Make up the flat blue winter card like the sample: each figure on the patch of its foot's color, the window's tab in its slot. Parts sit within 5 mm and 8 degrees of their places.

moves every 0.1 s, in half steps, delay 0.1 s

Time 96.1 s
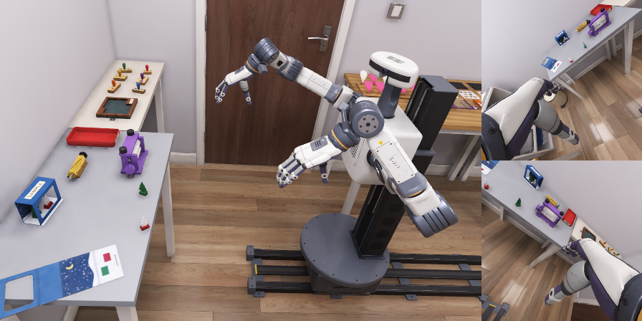C537 R506656547500600500400500497096t515488623i521606624m504606625r487607622l472604602e565646613 L552642421500600500600500503096t515512623i521394624m504394625r487393622l472396602e633651403

hold
R500496500 L500496500
R500484500e500484500 L500484500e500484500
R500466500e500466500 L500466500e500466500
R500450500e501452498 L502450501e499452502
R502446501e501452496 L502446501e498450503
R500450500e500454497 L500450500e499454502
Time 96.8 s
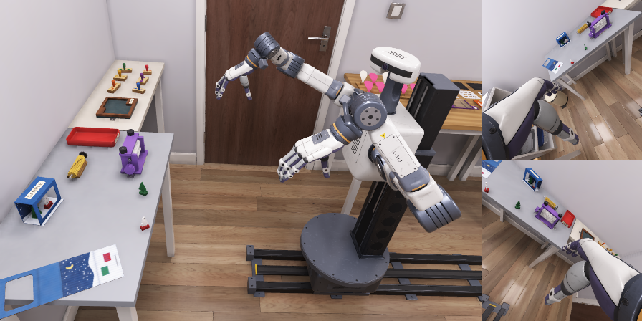C537 R506648547500600500400500497096t515488623i521606624m504606625r487607622l472604602e566638613 L552635421500600500600500503096t515512623i521394624m504394625r487393622l472396602e632642404

R500456500e500456500 L498456499e500456500
R500458500e500456500 L498458499e500456500
R500460500e500458500 L500460500e500458500
R500460500e500458500 L502458501e500460500
R500462500e500460500 L500460500e501462498
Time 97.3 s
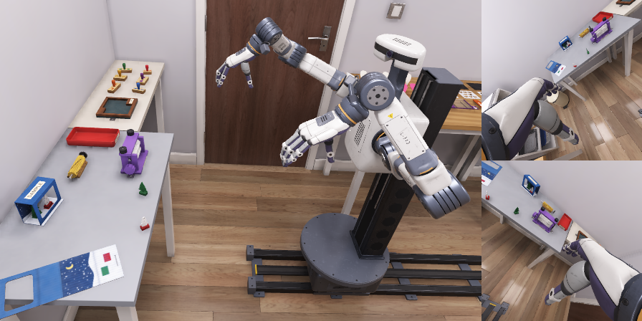C537 R506637547500600500400500497096t515488623i521606624m504606625r487607622l472604602e566627612 L552623421500600500600500503096t515512623i521394624m504394625r487393622l472396602e632631404

R500466500e499464502 L500468500e502464497
R500478500e496474505 L500480500e504474495
Re498488503
hold
hold
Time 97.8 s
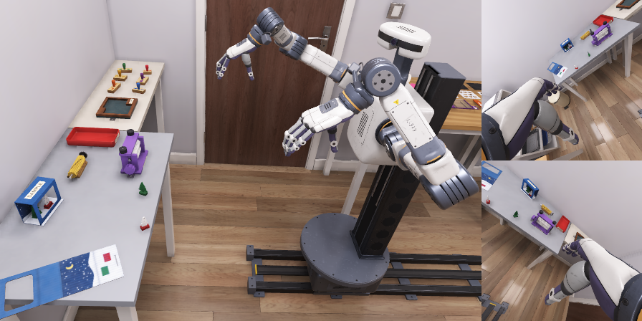C537 R506631547500600500400500497096t515488623i521606624m504606625r487607622l472604602e565622613 L552617421500600500600500503096t515512623i521394624m504394625r487393622l472396602e633626403

hold
hold
hold
B507500498
B518500493
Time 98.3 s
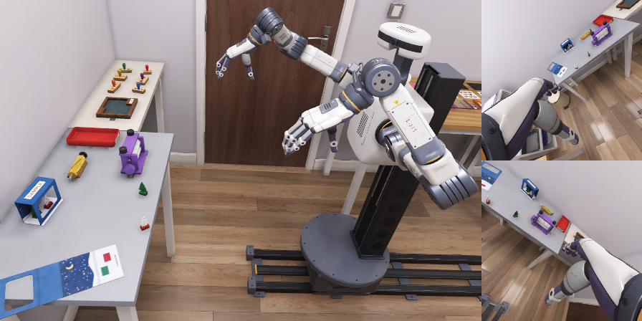C537 R506631547500600500400500497096t515488623i521606624m504606625r487607622l472604602e564622613 L552617421500600500600500503096t515512623i521394624m504394625r487393622l472396602e632626403

B531500488
B543500484
B552500481
B559501479
B563503477
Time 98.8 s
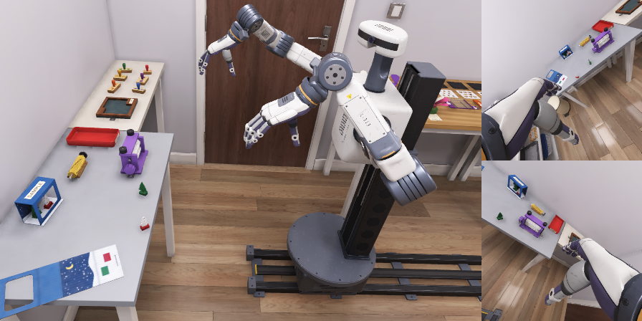C537 R482631557500600500400500503096t515488623i521606624m504606625r487607622l472604602e546622619 L521617428500600500600500497096t515512623i521394624m504394625r487393622l472396602e600626405

B564504476
B562505476
B558505478
B552505481
B542506484
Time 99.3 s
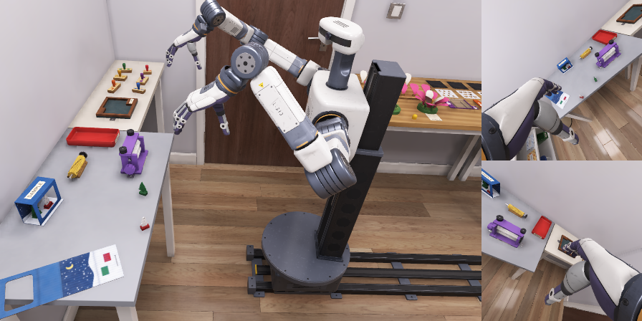C537 R451631569500600500401500512096t515488623i521606624m504606625r487607622l472604602e520622625 L479618438500600500599500488096t515512623i521394624m504394625r487393622l472396602e556626408

R504498498 B531505488
B519502493
hold
hold
hold
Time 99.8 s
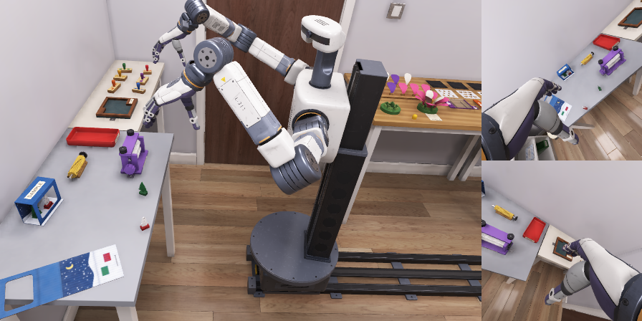C537 R443631572500600500401500514096t515488623i521606624m504606625r487607622l472604602e513622627 L467617441500600500599500486096t515512623i521394624m504394625r487393622l472396602e544626409

hold
hold
hold
hold
hold
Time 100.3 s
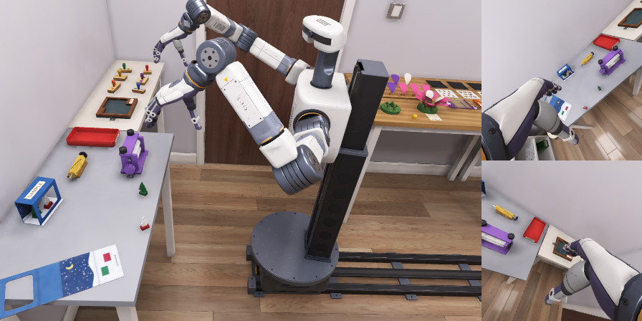C537 R443631572500600500401500514096t515488623i521606624m504606625r487607622l472604602e513622627 L468617440500600500599500486096t515512623i521394624m504394625r487393622l472396602e544626409

hold
hold
hold
hold
Li501500500r500511501l500502501
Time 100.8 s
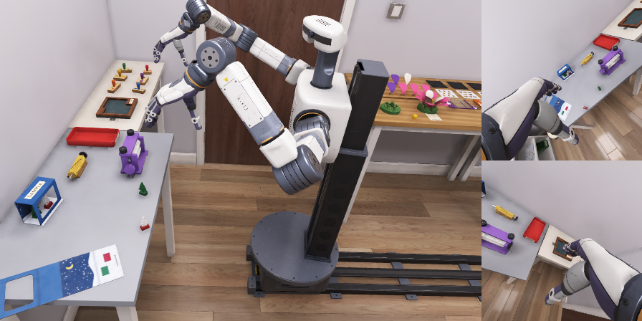C537 R443631572500600500401500514096t515488623i521606624m504606625r487607622l472604602e513622627 L468617440500600500599500486096t515512623i521394624m504394625r487393622l472396602e544626409

Li502500500m501500500r500542494l502524507
Li502500500m502500500r502563467l506554496
Lr503550448l507561468
Ll505538455
Ll501511465
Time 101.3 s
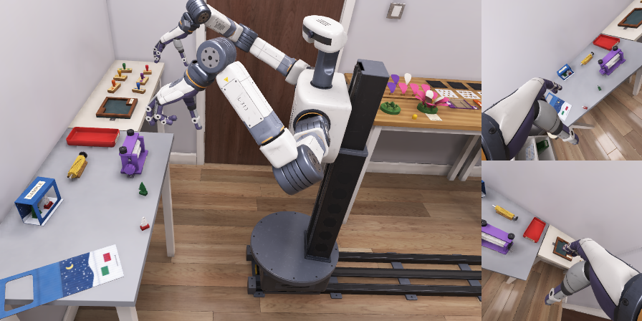C537 R443631572500600500401500514096t515488623i521606624m504606625r487607622l472604602e513622627 L468617440500600500599500486096t515512623i523394624m506394625r490460575l479463576e544626409

Ll500500486
Lt500499500i501501500m500501500r500499495l500498494
L496510499498504499500t500488501i500515501m500512500
L488528499496512499500i500515501
L477556497494524498500t500486501i500513500m500512500
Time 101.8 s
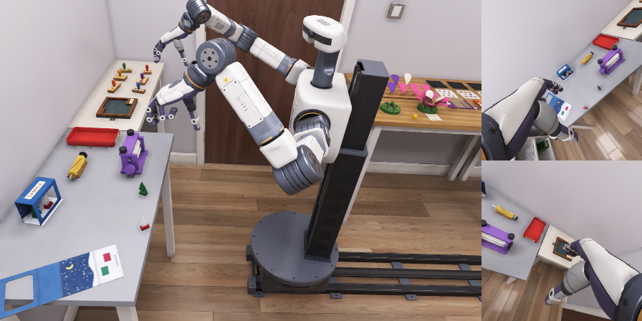C537 R443631572500600500401500514096t515488623i521606624m504606625r487607622l472604602e513622627 L467620440500600499598499483082t515503624i523407625m506403625r490460566l478461560e544627409

L467586494491536498500t500488500i500511500m500512500
L458610492490544497500t500487500i500512500m500512500
L453620491492548497500t500488500i500505500m500512500
L452622493497548498500t500496500i500505500m500505500
L452624490501544498500t500497500m500505500e498524496
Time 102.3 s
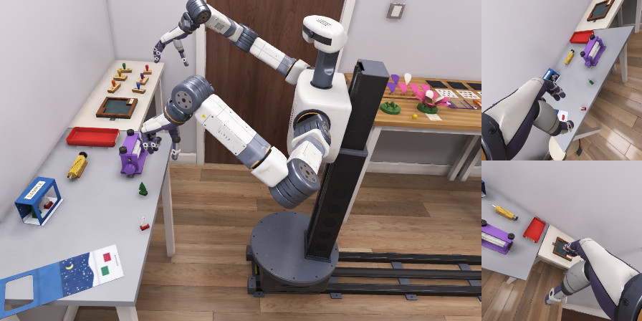C537 R443631572500600500401500514096t515488623i521606624m504606625r487607622l472604602e513622627 L456646438501600492585494448051t515486624i523420625m506420625r490460566l479461560e543637407

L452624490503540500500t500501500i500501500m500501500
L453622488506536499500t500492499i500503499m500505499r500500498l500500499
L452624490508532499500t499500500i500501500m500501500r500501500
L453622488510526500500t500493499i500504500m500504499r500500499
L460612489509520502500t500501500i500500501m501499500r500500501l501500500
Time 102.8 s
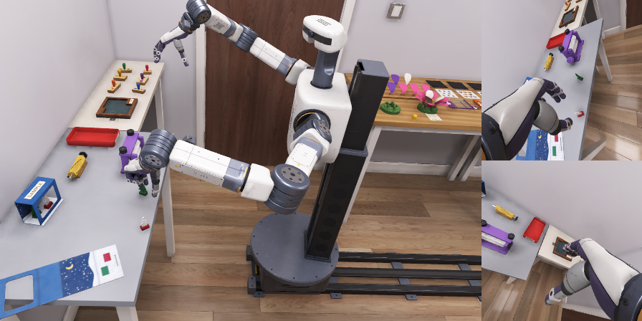C537 R443631572500600500401500514096t515488623i521606624m504606625r487607622l472604602e513622627 L444678436501600497565497424044t515483624i523424625m506424625r490460566l478461559e537641408

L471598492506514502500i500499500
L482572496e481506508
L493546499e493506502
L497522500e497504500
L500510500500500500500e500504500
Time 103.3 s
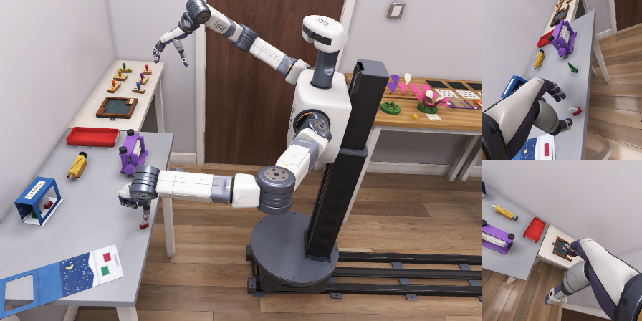C537 R443631572500600500401500514096t515488623i521606624m504606625r487607622l472604602e513621627 L440695435500600500560500420045t515483624i523423625m507423625r490460566l479461559e533644410

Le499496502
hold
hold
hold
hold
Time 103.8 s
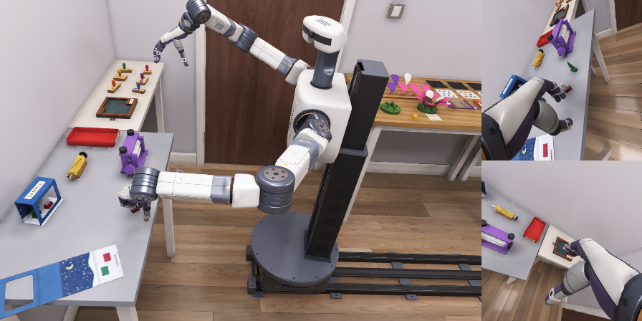C537 R443631572500600500401500514096t515488623i521606624m504606625r487607622l472604602e513622627 L440695435500600500560500420045t515483624i523423625m507423625r490460566l479461559e532643410

L493500512
L484500530500496500500
L470500550500494500500
L463500563500494500500
L465500557500494500500
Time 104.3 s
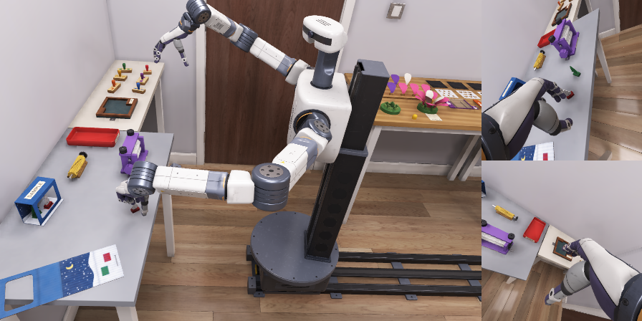C537 R443631572500600500401500514096t515488623i521606624m504606625r487607622l472604602e513622627 L435695444500600500563500422045t515483624i523423625m507423625r490460566l479461559e528642413

L474502543
L485500522
L497500508502498501500
hold
hold
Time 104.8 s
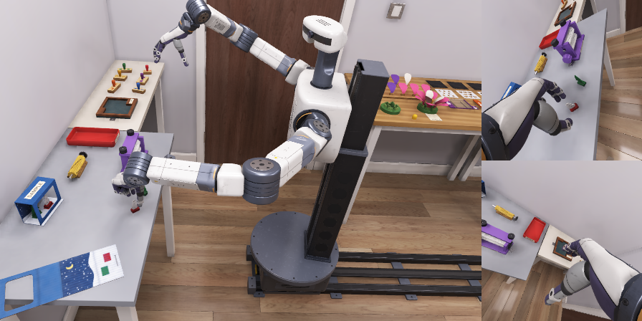C537 R443631572500600500401500514096t515488623i521606624m504606625r487607622l472604602e513622627 L431695449500600500565500424045t515483624i523423625m507423625r490460566l479461559e524641415

hold
L494500508500498500500
L488500516500494500500
L485500522498492499500
L487500520498494499500
L490500513500496500500
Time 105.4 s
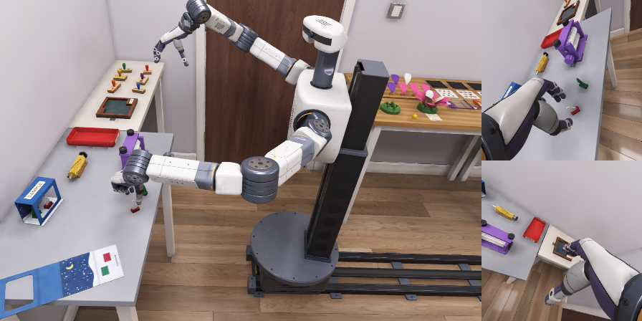C537 R443631572500600500401500514096t515488623i521606624m504606625r487607622l472604602e513622627 L429695453500600500568500426045t515483624i523423625m507423625r490460566l479461559e522640417

hold
hold
hold
hold
L502510501t500495500i500505500m500504500
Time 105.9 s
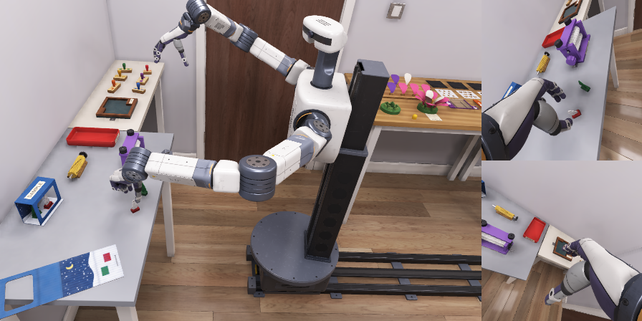C537 R443631572500600500401500514096t515488623i521606624m504606625r487607622l472604602e513622627 L428695454500600500569500427045t515483624i523423625m507423625r490460566l479461559e522640417

L500524500
L501544498i500505500m500504500
L500554497t500497500i500505500m500504500e497514500
L501558498t500497500i500505500m500504500e496510502
L500550500t500497500i500505500m500504500
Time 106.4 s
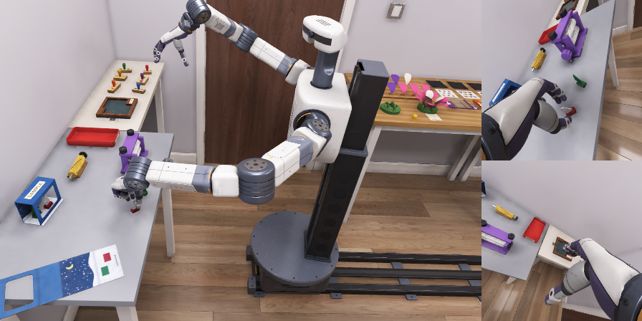C537 R443631572500600500401500514096t515488623i521606624m504606625r487607622l472604602e513622627 L428706453500600500568500427032t515477624i523431625m507429625r490460566l479461559e521643417

L500534500t500497500i500505500m500504500
L500518500t500497500i500505500m500504500
L500508500t500496500i500505500m500504500
Li500505500m500504500
Lt500496500i500505500m500504500
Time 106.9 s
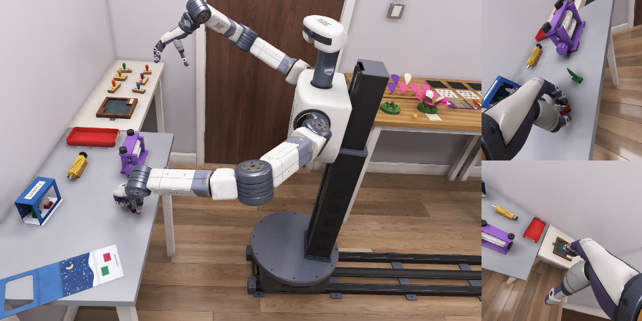C537 R444631572500600500401500514096t515488623i521606624m504606625r487607622l472604602e513622627 L428710453500600500569500427022t515474624i523438625m507435625r490460566l479461559e520644417

Lt500495500i500505500m500504500
Lt500495500i500505500m500504500
Lt500494500i500505500m500504500
Lt500494500i500506500m500504501
Lt500498499i500501499m500505500
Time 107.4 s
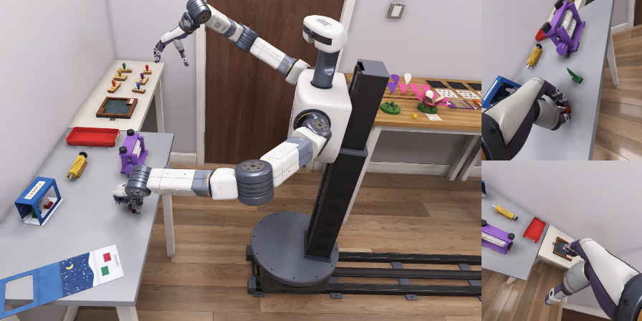C537 R444631572500600500401500514096t515488623i521606624m504606625r487607622l472604602e513622627 L428710453500600500569500427013t515471625i524445626m507441625r490460566l479461559e520644417

Li500500499m500503500
Lt501489497i499505498m499502498r500500499
Lt501482496i498509498m499504498r500500497l500500498
Lt502478494i498511497m499506497
Lm500508496r500500497l500500497
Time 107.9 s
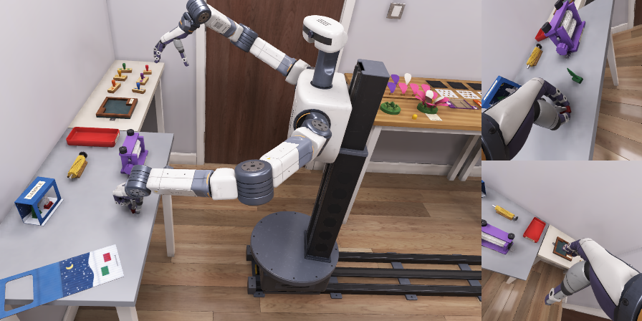C537 R444631572500600500401500514096t515488623i521606624m504606625r487607622l472604602e513622627 L428710453500600500569500427010t514469625i524446626m506442625r490460564l479460558e520644417

L500500500500498500500r500500497
L501490498i497510496r500500497l501500498
L499480489500492500500m499508496r500500497l501499498
L496472476500482500500
L492476458500468500500r500500497l500500498
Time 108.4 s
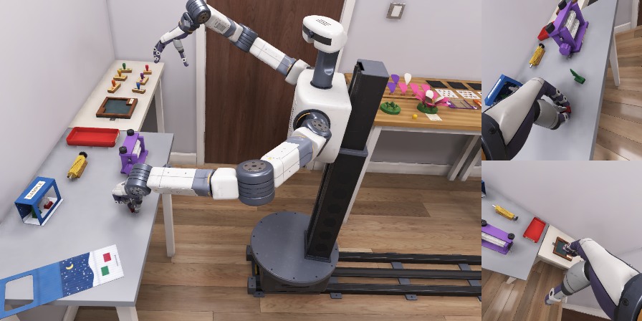C537 R443631572500600500401500514096t515488623i521606624m504606625r487607622l472604602e513622627 L428707451500600500573500432010t514469625i524446626m507443625r491460560l479460554e522643416

L490484441500454500500
L488494432500448500500r499499498l500500498
L489498427500444500500
L487498426499444502500e517506488
L486498428499444502500t504480494r500499499l500499499e512508491
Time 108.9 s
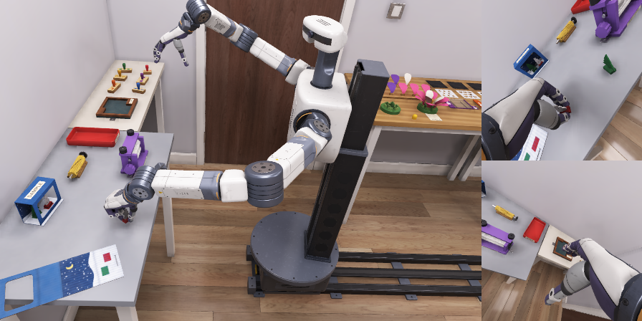C537 R443631572500600500401500514096t515488623i521606624m504606625r487607622l472604602e513622627 L425705434500600500595500470010t514469625i524446626m507443625r490459557l479460552e527642413

L485498425498442499500e505506497
L485498425500442500500e500500500
L486498428500444500500r500498499e496504502
L486498428500444500500e489498507
L488502432500446500500e484494510
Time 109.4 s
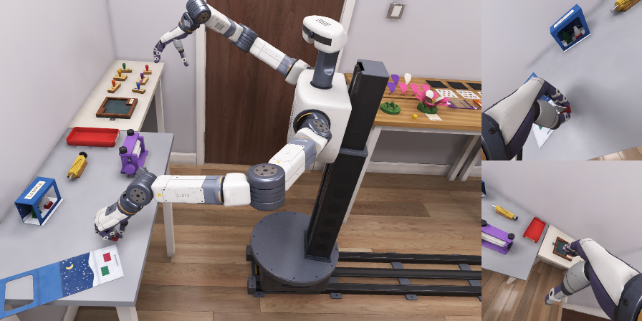C537 R443631572500600500401500514096t515488623i521606624m504606625r487607622l472604602e513621627 L422704416500600500598500519010t515469625i524445626m507443625r490457556l478459551e527643413

L489506440499452502500e481498511
L492512458498466499500
L497514475498480499500
L499512489500490500500
hold
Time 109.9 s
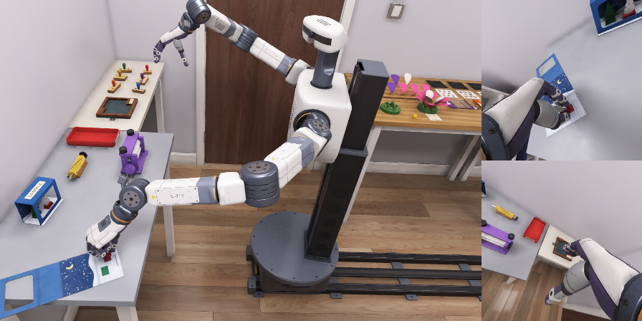C537 R443631572500600500401500514096t515488623i521606624m504606625r487607622l472604602e513622627 L420707406500600500589500545010t515469625i524445626m507443625r490457556l478459551e524643415

hold
L500500500
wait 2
L498502499500496500500
L498506499500492500500
L497510498500488500500
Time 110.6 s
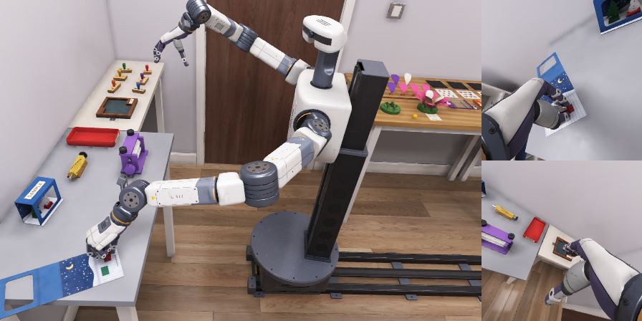C537 R443631572500600500401500514096t515488623i521606624m504606625r487607622l472604602e513622627 L420707406500600500588500547010t515469625i524445626m507443625r490457556l478459551e523643415

L497512498500486500500
L497510498500486500500
L497508498500490500500e492510504
Le497512500
L500502500498498499500
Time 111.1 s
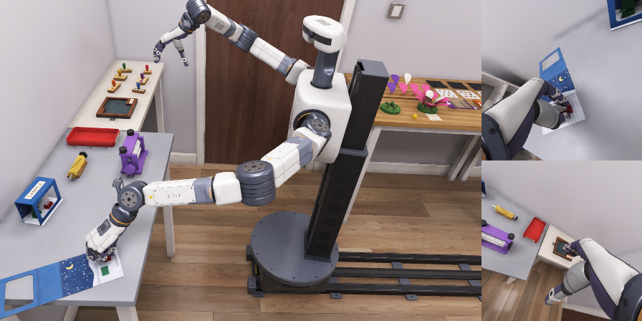C537 R443631572500600500401500514096t515488623i521606624m504606625r487607622l472604602e513622627 L419710405500600500583500555010t515469625i524445626m507443625r490457556l478459551e521645416

hold
hold
Li497512495m499507497
Lt501490498i499506498m500504499
L500500500t501500500i501500500m501500500
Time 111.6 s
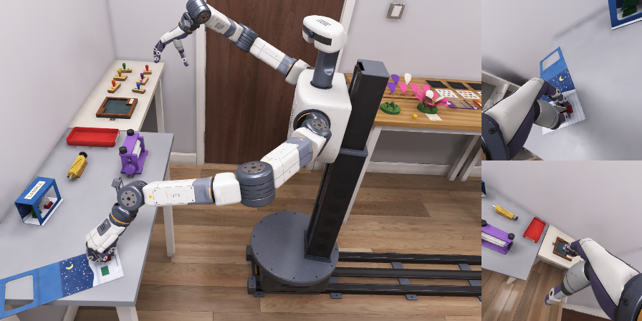C537 R443631572500600500401500514096t515488623i521606624m504606625r487607622l472604602e513622627 L419710405500600500583500556010t515469625i524445626m506443625r490457556l478459551e521645416

L500498500t500502500i500498500m500498500
Lt500504500i500496500m500496500
L500490500t500509499i500487499m500489499r500501502l500501502
L500480500t500516499i500476499m500482500r500503503l501503503
L500460500t500510499i499483499r500502506l500502505
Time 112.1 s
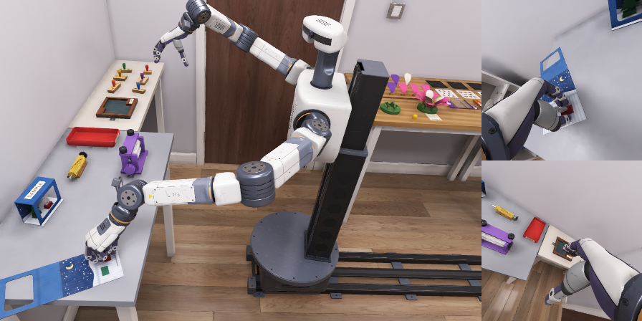C537 R443631572500600500401500514096t515488623i521606624m504606625r487607622l472604602e513622627 L419708405500600500583500556033t515480625i525432626m507431625r490458558l478460553e521645416

L500440500i499491500r500501503
L499426504500504500500r500500502l500500502
L501430511500512500500t500499500r500500502l501500502
L504448521500524500500
L507470533502536501500r500500502l501500502e517494488
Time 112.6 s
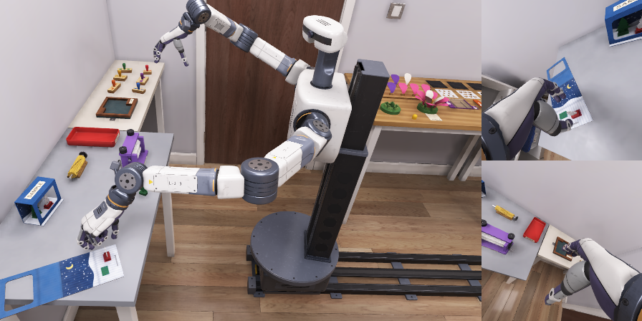C537 R443631572500600500401500514096t515488623i521606624m504606625r487607622l472604602e513622627 L419692407500600500588500548046t515484624i524423626m507423625r490460563l479461557e524641415

L507488543500546500500r500500502l500500502e519496489
L507496549500552500500r500500502
L509500550500554500500r500500502
L510502551501554498500
L508502552500554500500
